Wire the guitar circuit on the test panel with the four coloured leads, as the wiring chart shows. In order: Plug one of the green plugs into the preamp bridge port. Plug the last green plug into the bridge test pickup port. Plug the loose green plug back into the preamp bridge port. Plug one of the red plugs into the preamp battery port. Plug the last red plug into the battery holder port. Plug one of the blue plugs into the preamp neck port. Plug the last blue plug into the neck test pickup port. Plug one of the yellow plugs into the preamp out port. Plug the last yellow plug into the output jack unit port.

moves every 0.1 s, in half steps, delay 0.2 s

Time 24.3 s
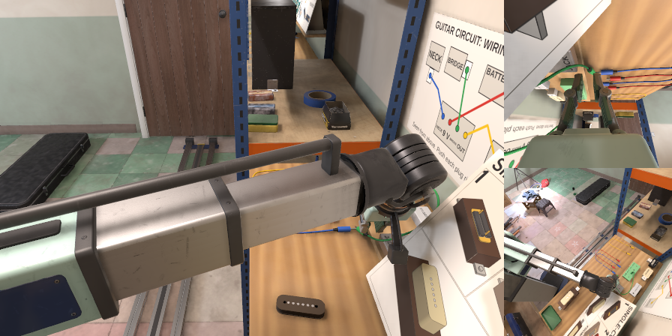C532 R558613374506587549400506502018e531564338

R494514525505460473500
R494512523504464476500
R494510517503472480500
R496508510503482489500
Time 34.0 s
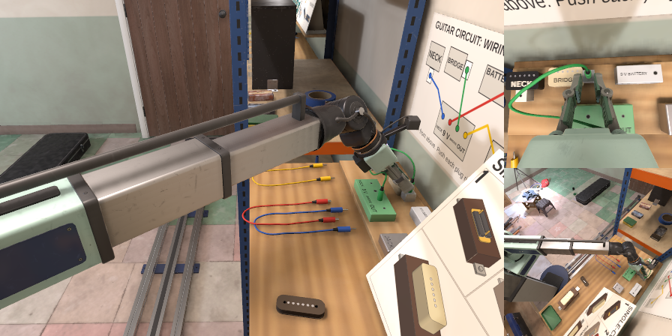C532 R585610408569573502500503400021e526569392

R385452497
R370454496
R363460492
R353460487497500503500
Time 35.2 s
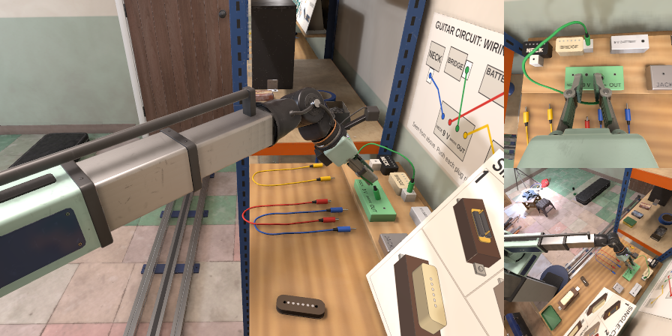C532 R564604407570571506503506400018e505564387

R480486497
R480486497
R483486497
R483486497
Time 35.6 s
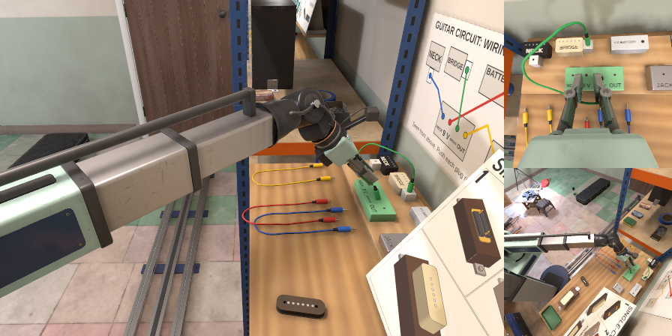C532 R565604407571571506503505400018e505564387

R484488498
R484488498
R486488497
R486488497
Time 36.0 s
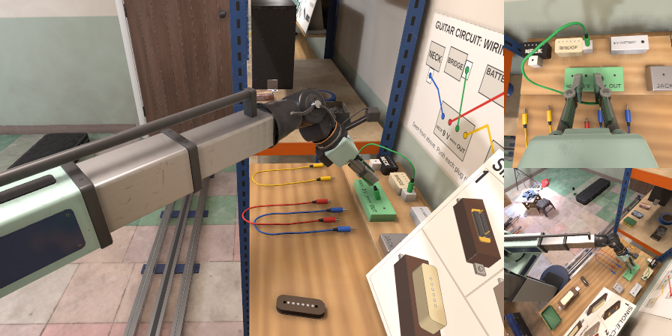C532 R565605407570571506503505400018e505564387

R492488497
R500488497
R507486501499504501514
R507482507
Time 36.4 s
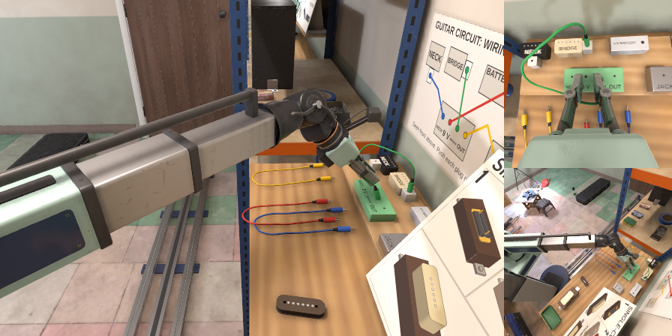C532 R566605406570571505502505400018e506565387

R506480514499502501530
R506478517
R503480514
hold
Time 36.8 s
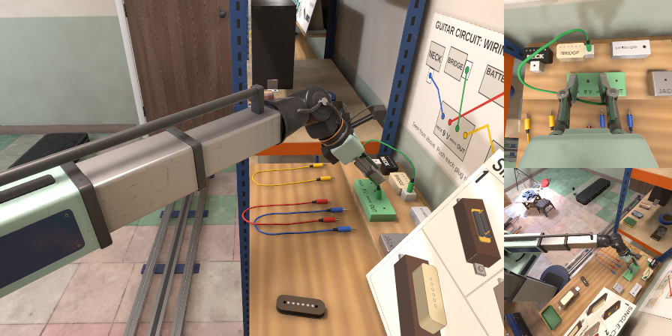C532 R568604408570571506502506400044e509564388

hold
hold
hold
hold
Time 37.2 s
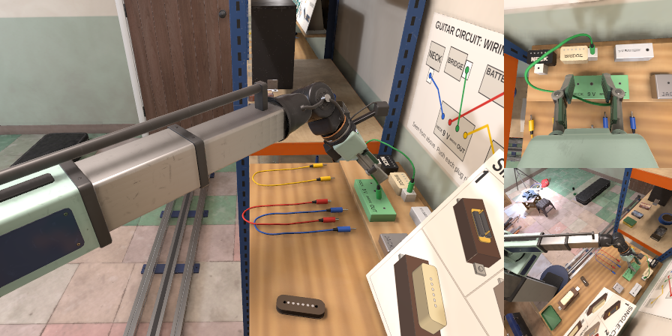C532 R569603410570571506502506400047e510563390

hold
hold
hold
R501500501
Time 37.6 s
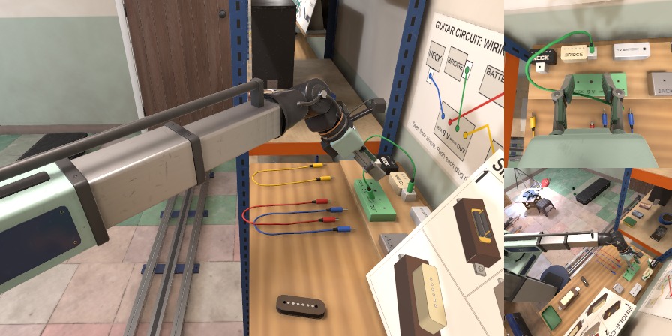C532 R568601409570571505502505400048e509562390

hold
hold
hold
hold
